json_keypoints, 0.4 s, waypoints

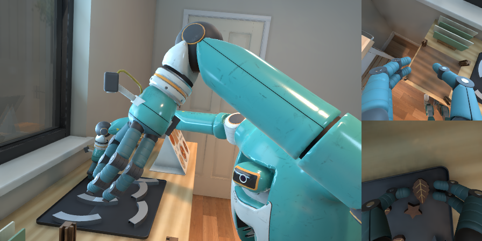R 552 -561 4, 9 -9 -99, -55 -84 3, 41, tips 0 -30 129, 12 29 131, -12 28 130. L 577 242 345, 54 2 -84, 1 -100 -1, 44, tips 0 31 146, 12 -30 146, -12 -30 146. Base. Camera 601 593 496, -35 -92 -17, -94 33 10
{"right": {"points": [540.5, -550.3, 123.4, 568.3, -535.8, 3.6, 534.9, -587.1, 5.2], "thumb": [0.0, -29.8, 129.2], "index": [11.5, 29.2, 130.9], "middle": [-11.5, 27.7, 130.0]}, "left": {"points": [511.6, 239.9, 446.2, 577.1, 210.1, 345.0, 576.3, 273.7, 345.7], "thumb": [0.0, 31.1, 145.6], "index": [11.5, -29.7, 146.5], "middle": [-11.5, -29.7, 146.5]}, "base": [0.0, 0.0, 0.000]}

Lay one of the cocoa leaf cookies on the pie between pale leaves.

{"right": {"points": [540.6, -550.3, 121.1, 567.4, -537.1, 1.4, 536.1, -585.3, 2.9], "thumb": [0.0, -26.5, 130.0], "index": [11.5, 25.2, 130.9], "middle": [-11.5, 26.1, 131.5]}, "left": {"points": [512.2, 239.7, 445.9, 577.6, 209.6, 344.7, 576.8, 273.6, 345.4], "thumb": [0.0, 31.4, 145.7], "index": [11.5, -30.0, 146.5], "middle": [-11.5, -30.0, 146.5]}}
